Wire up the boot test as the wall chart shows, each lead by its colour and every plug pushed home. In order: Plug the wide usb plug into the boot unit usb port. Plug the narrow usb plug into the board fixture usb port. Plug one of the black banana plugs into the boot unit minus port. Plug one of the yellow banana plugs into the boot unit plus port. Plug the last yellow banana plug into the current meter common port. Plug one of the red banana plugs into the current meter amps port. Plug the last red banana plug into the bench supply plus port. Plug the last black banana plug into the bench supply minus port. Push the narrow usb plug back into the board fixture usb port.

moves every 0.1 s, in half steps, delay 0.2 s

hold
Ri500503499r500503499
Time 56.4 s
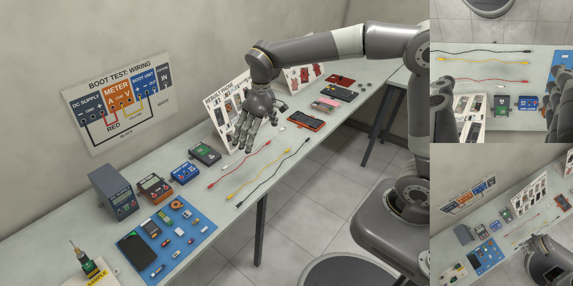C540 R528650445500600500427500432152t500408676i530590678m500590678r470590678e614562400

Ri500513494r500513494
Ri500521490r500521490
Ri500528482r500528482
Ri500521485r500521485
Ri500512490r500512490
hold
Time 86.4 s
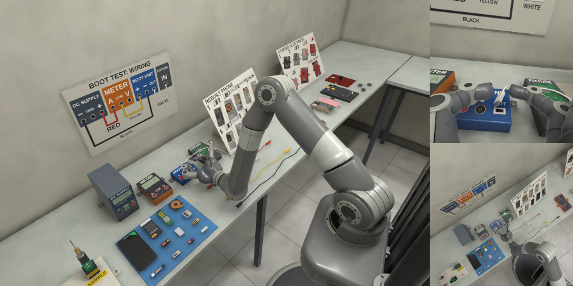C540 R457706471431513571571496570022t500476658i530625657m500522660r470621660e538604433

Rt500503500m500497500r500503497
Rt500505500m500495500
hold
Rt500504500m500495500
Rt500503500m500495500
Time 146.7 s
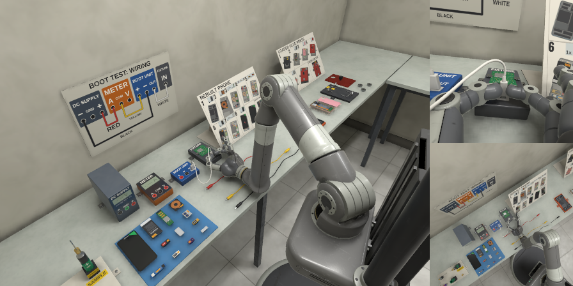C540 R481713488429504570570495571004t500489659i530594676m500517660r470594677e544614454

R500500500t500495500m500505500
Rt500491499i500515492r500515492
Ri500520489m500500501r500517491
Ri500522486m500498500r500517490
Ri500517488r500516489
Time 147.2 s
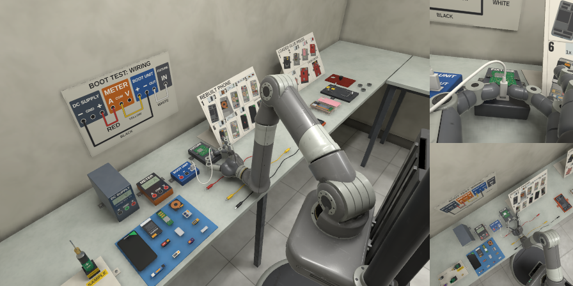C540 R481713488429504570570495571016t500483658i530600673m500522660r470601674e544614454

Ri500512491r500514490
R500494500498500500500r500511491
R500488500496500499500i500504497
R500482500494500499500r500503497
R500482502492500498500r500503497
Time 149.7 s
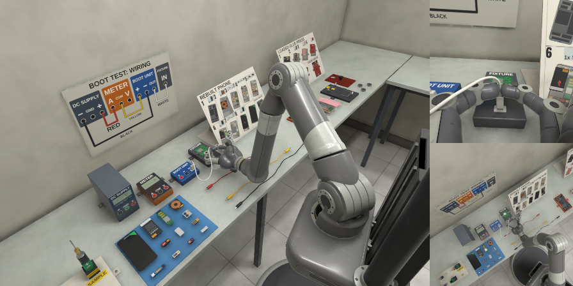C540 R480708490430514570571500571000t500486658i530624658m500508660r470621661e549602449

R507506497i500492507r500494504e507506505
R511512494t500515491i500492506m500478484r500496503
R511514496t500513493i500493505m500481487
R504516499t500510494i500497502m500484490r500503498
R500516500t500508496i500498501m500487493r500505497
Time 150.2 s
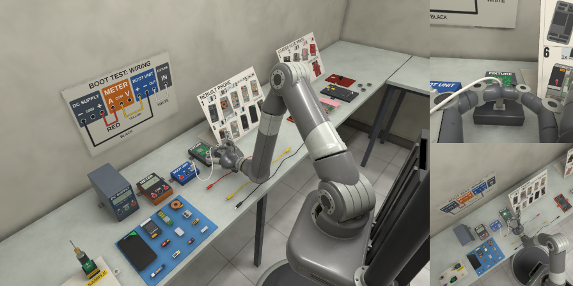C540 R482707489430514570571500571000t500489657i530612667m500505658r470607671e551602450

R496514499t500506497m500490495r500505496
R496514499t500504498i500501499m500494497r500506496
R496516499t500502499i500501499m500497498r500505496
R498516500i500503498m500496498r500503498
R500514502i500504497r500503497
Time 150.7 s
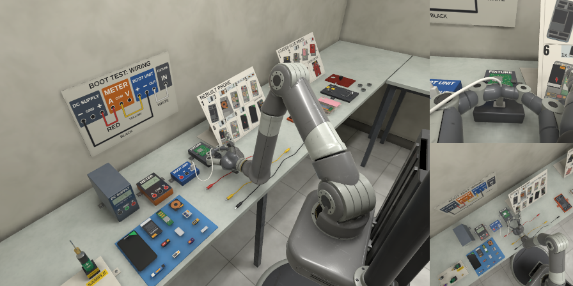C540 R481709489430514570571500571000t500488658i530611668m500508660r470614666e550603450

R502512500t500505498i500504497m500492497r500502498
Rm500492496r500502498
Rt500506497i500501499m500491495r500499501
Rm500490495r500498502
R502506500t500507496i500499501m500490494r500497502
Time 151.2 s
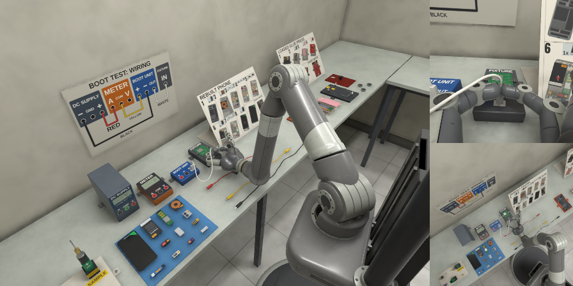C540 R481709489430513570571500571000t500487658i530615665m500508661r470617664e550604451

R502502500
Ri500498502m500488493
R502502498500500500500t500508495i500497502r500498501
Rm500487492
Rt500509495m500486492r500497502
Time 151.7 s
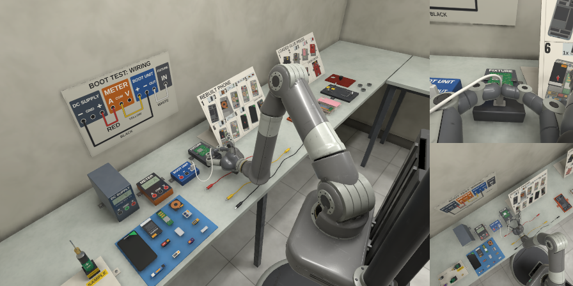C540 R481709489430514570571501571000t500487659i530613666m500508661r470613666e550604450

Ri500499500m500486491
R500502500t500505496i500503498m500492494r500502499
Rt500496499i500509493m500504497r500509493
Rt500490501i500512491m500512499r500513490
Rt500489501i500511491m500513500r500511491
Rt500489501
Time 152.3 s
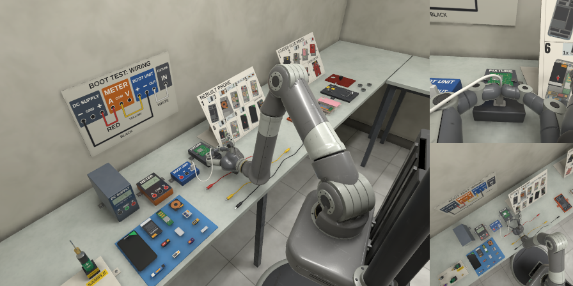C540 R481709489430514570571501571003t500485658i530618662m500511659r470618662e550604451

R500500500t500494499m500504500
Rt500499499m500501500
R502498498
R510496492
R518492483
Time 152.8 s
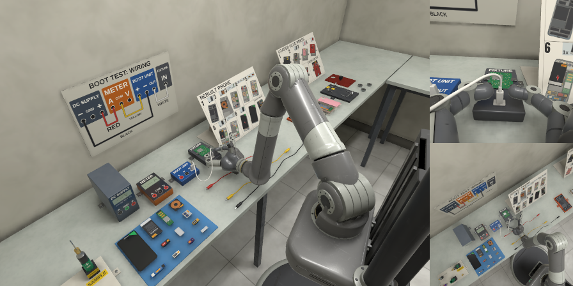C540 R482709489430514570571500571021t500476658i530624657m500521660r470624657e550603450

R525484474
R530474469
R530468471e519470485
R525468476
R513482486
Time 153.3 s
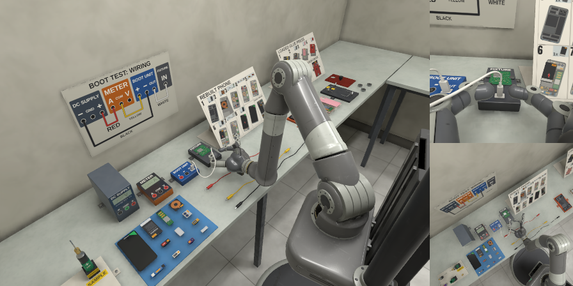C540 R489704482430514570571500571021t500477658i530625657m500521660r470624657e553597447

hold
hold
hold
R505494497
R507490493
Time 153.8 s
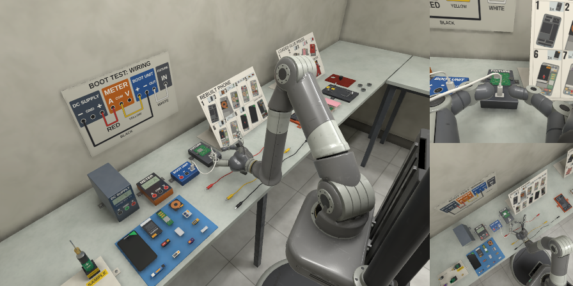C540 R490702480430514570571500571021t500477658i530625657m500521660r470624657e554595446

R510488492493496505500
R512486490486488511500
R514486491477482516500
R512486488470478519500
R515484485462474515500
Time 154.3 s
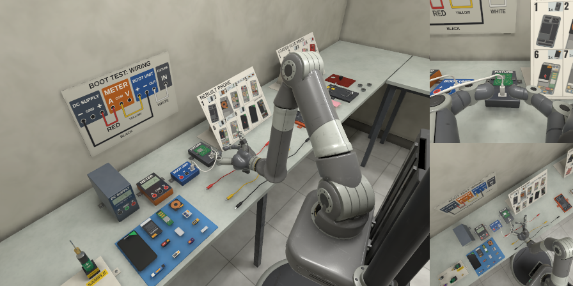C540 R493698478424516563564514575021t500477658i530625657m500521660r470624657e561590444

R518484481455472510500e565452462
R519484477455474503500e561448451
R517486475456474496500e542446441
R516488472458478486500
R516490472459482480500
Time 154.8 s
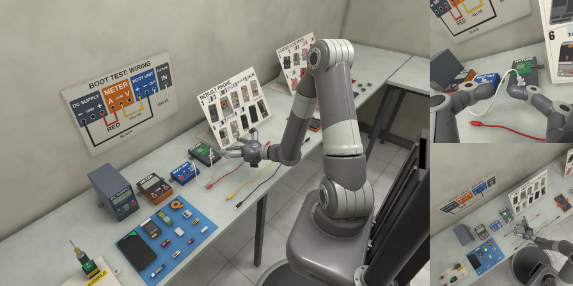C540 R497694471410529534544549575021t500477658i530625657m500521660r470624657e576578433

R514490472462486476500
R514492472465490473500
R512492472467494471500
R510494469467498469500
R508496469468500467500e471476437
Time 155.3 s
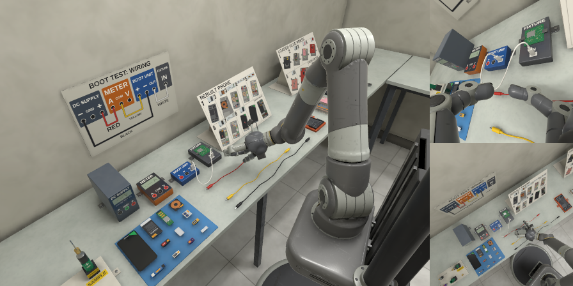C540 R501693463417555509550564559021t500477658i530625657m500521660r470624657e575567414

R508498469468504465500e464482442
R505498466470508466500e470486447
R506498467470512466500e478488457
R506500467470516466500
R506502469470520466500
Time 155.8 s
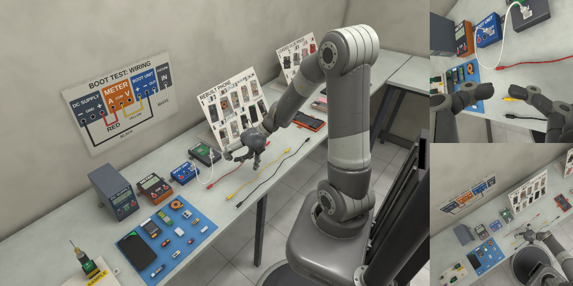C540 R504693453438578493572560535021t500477658i530625657m500521660r470624657e568562399

R505504464470524466500
R505506462470528466500
R506508460470532468500
R506510460470534468500
R506512460471538470500
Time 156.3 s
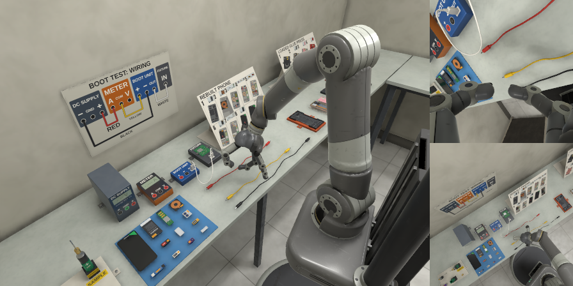C540 R507694443461590481592539498021t500477658i530625657m500521660r470624657e565561395

R504514458475542473500
R504516458479544473500
R506518458480544476500
R506522458482546478500
R506526458486548479500
